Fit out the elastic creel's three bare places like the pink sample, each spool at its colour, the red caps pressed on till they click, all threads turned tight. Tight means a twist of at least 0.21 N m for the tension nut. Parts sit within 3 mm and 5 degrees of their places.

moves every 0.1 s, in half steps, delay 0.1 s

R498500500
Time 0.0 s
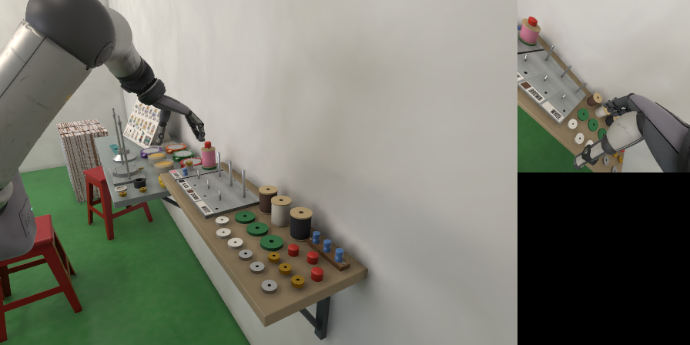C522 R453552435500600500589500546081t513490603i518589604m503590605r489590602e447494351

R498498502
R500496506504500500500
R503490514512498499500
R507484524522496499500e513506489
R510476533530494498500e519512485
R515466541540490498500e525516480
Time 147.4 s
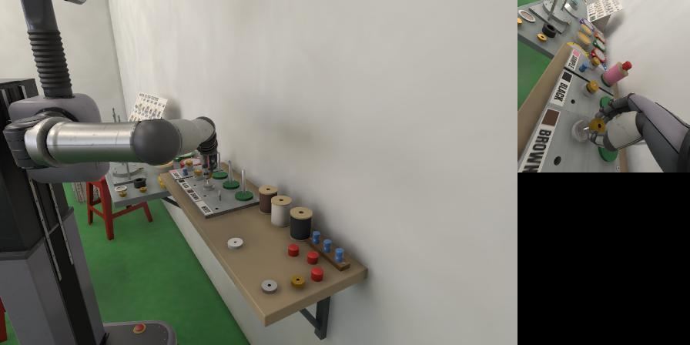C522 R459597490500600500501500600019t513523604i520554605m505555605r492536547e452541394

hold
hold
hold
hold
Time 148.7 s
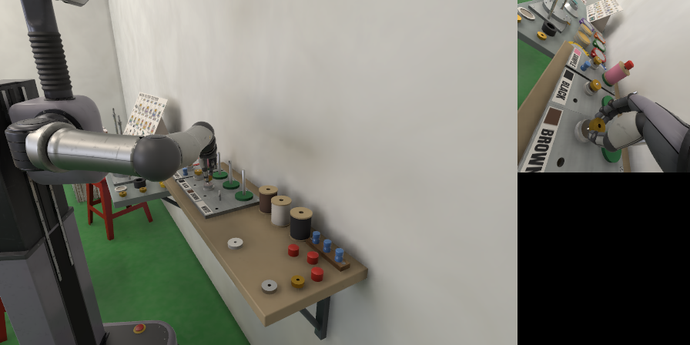C522 R458601489500600502501498600019t513523604i520554605m505555605r492536547e452549392

R500508502500528500500
R498504502498556500500
R498502502498580500500
R500502502500586500500
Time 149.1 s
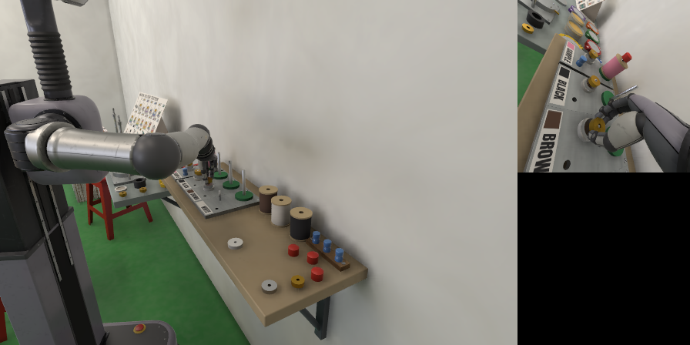C522 R458602489501600501524499597019t513523604i520554605m505555605r492536547e452546393

R500500502502564500500
R500500502502538500500
hold
hold
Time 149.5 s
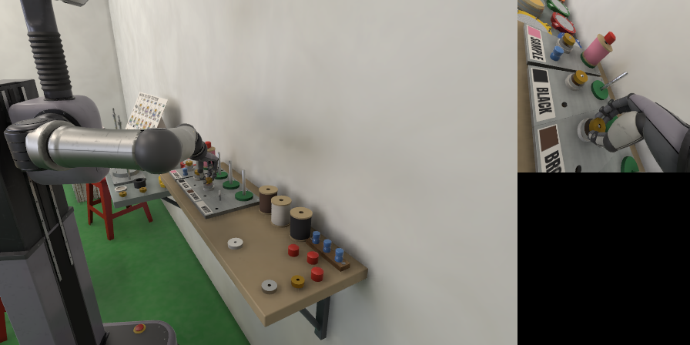C522 R458602490501600502550498587019t512523604i520554605m505555605r492536547e453546394

hold
hold
R500500500496470500500t500507498i499497499m500496498e500514492
R502500502496446502500t501500500i500499500m500499500
R505500510496446502500t500498500i500501500m500502500
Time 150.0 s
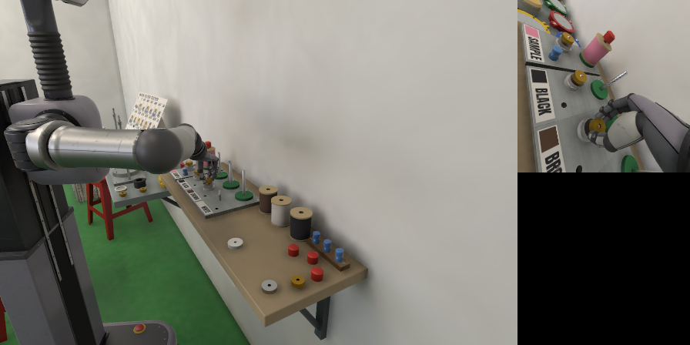C522 R458602490501600501544499590020t513522604i520554605m505555605r492536547e453547394

R505500518t499497500i500503500m500503500
R498500526t498497500i500504500m500505500
R492500529t498497500i500507500m500506500r500499502
R490500531r500499504
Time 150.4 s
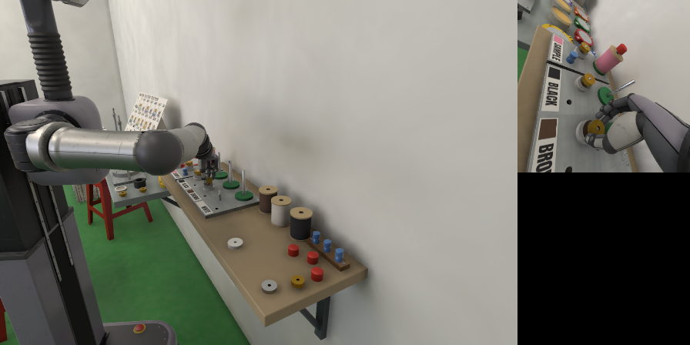C522 R459602492500600499526501596032t513514605i520557605m505559605r492536547e453546396

R492500533r500498506
R500500534t500507499m501501500r500499505e506508528
R508500532t500510499i500501500r500499504
R520500525t499514499r500500503
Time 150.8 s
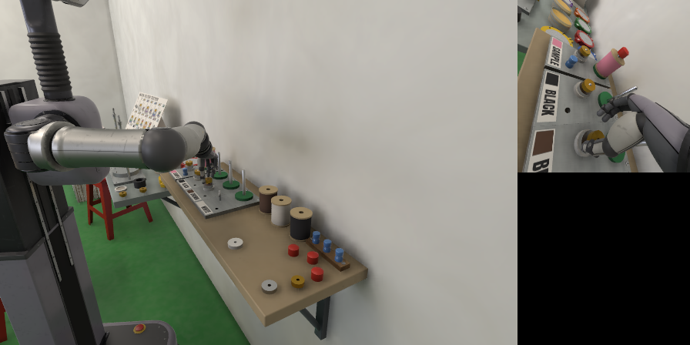C522 R457602496500600499526501597044t514506605i520562605m505563605r492534553e454547400

R529500516t497515499
R534500504t494514498
R534500492t492512498
R527500480t490506499
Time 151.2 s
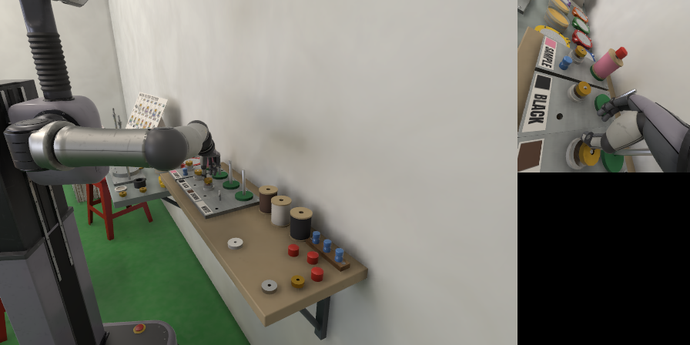C522 R460602499500600500526500597028t519522603i520562605m506563605r492534555e454547402

R514500471t491499500
R500500470t492495501
R488500473t494491502
R479500479t497488502
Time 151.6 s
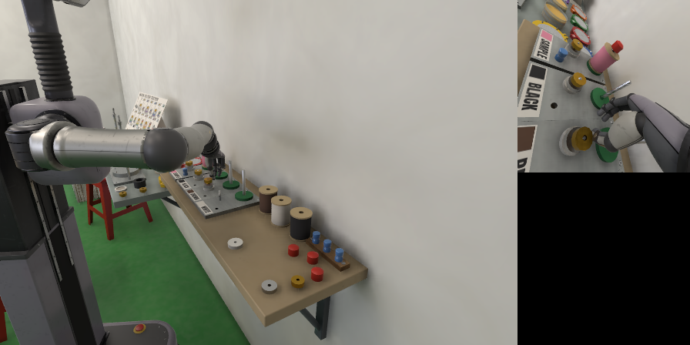C522 R463602495500600500526500597022t508528602i520562605m506563605r492534555e454547398

R471502488t501487502
R470502498t503487502e500506496
R469500510t506490502
R473500522t509494502
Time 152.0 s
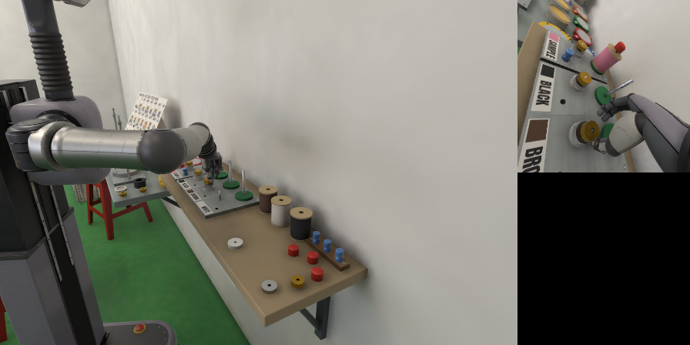C522 R460602492500600500526500597036t503514603i520562605m506563605r492534555e453547396

R482498529t512498501
R494500532t513504501
R506500532t511509500
R518498525t506513500
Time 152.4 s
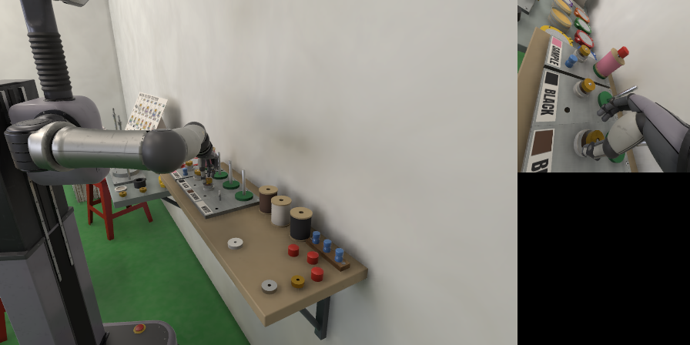C522 R458602496500600499526501597047t514503605i520562605m506563605r492534555e454547400

R525498514t501515499
R530498502t499514499
R530500492t494512499
R525500480t491506500
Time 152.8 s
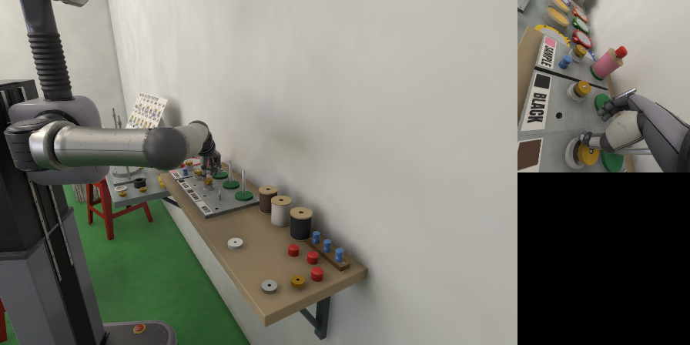C522 R460602498500600500526500597032t524518604i520562605m506563605r492534555e454547402

R516502473t490501500
R504502468t489496501e496506470
R490502471t490490502
R480504475t492486502
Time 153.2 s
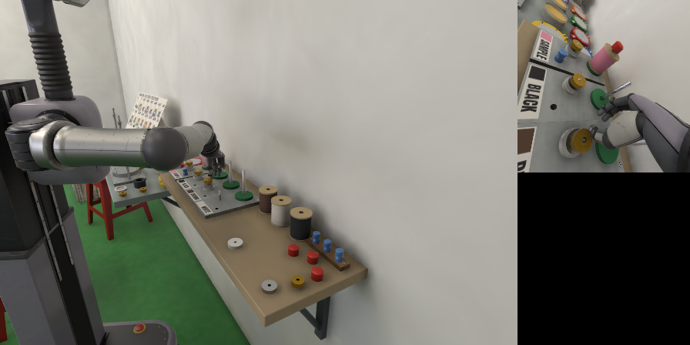C522 R463602495500600500526500597019t515531601i520562605m506563605r492534555e454547398

R471504484t495481503
R468502496t500479503
R464502508t503480503
R471500520t507487501
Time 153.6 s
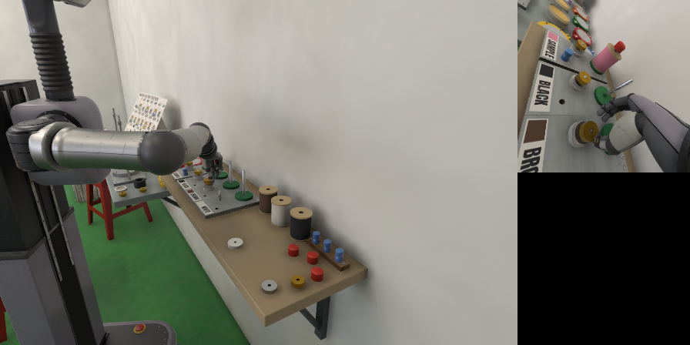C522 R460602493500600500526500597035t502515603i520562605m506563605r492534555e453547397

R482500529t511494501
R496500530t511501501
R506498530t510506501
R517498523t507511501
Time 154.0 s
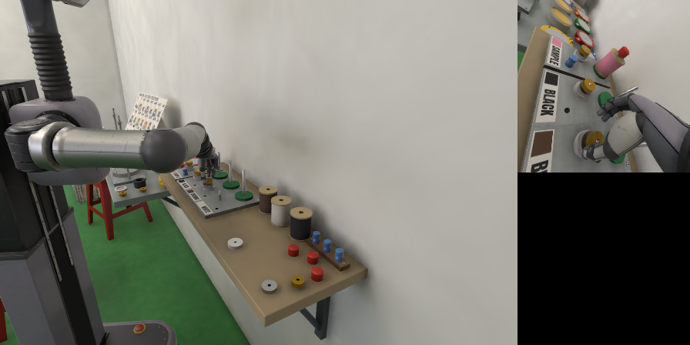C522 R458602496500600499526501597049t512500604i520562605m506563605r492534555e454547400

R525498514t504515500
R528500504t500518500
R532500492t495518499e499506490
R535500480t491516499e497508478
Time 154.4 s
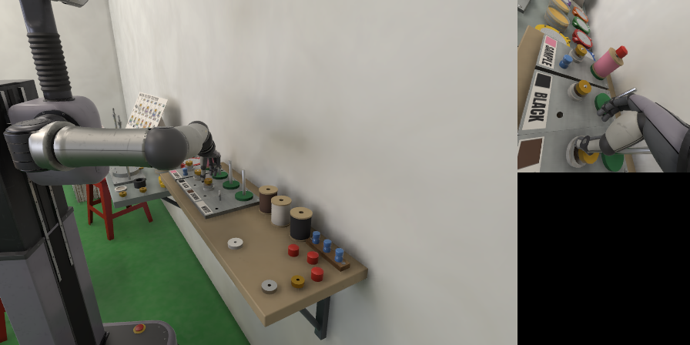C522 R460602498500600500526501597040t526510604i520562605m506563605r492534555e454547402

R540502469t486511499
R532502472
R517502479t487495501
R503500492t492492501
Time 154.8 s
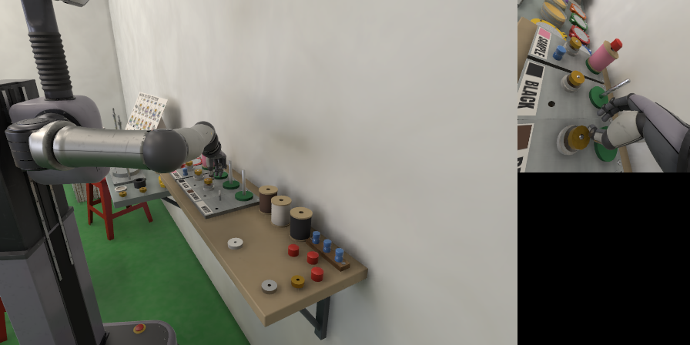C522 R466602494500600499526501596024t515526603i520562605m506563605r492534555e454548398

Rt498492501
Rt501493501
hold
R490500499
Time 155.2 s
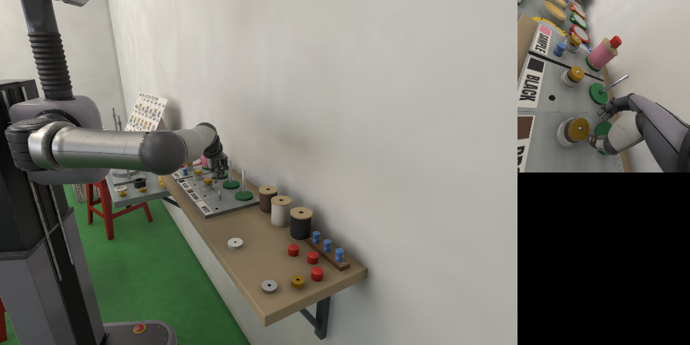C522 R466602494500600500526500597032t511518604i520562605m506563605r492534555e454548398

R474500494
R461500492
R459498492t501500500
R462498500
